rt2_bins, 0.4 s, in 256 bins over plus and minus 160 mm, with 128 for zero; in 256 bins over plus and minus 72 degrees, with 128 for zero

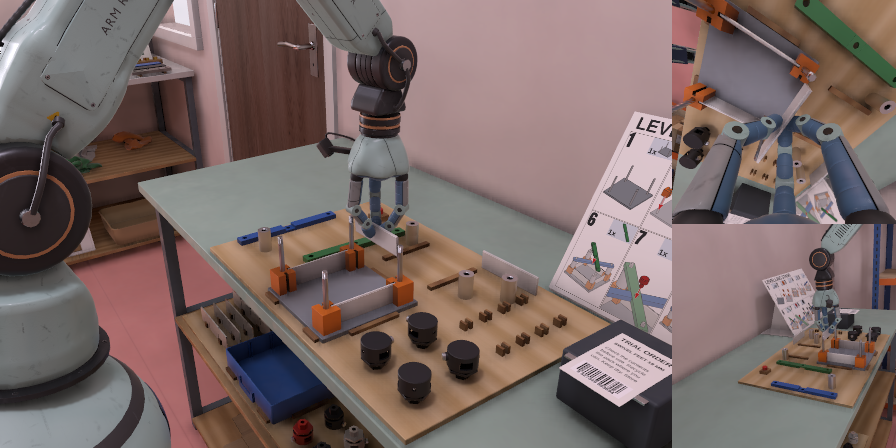R 451 -61 112, -5 1 -100, 96 -28 -5, 2, tips 0 -10 147, 6 5 146, -6 5 146. Base. Camera -223 -582 517, 67 60 -42, 66 -75 -3

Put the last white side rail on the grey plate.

0 128 128 108 129 129 128 255 127 129 127 128 128 128 127 128 129 128 128 128
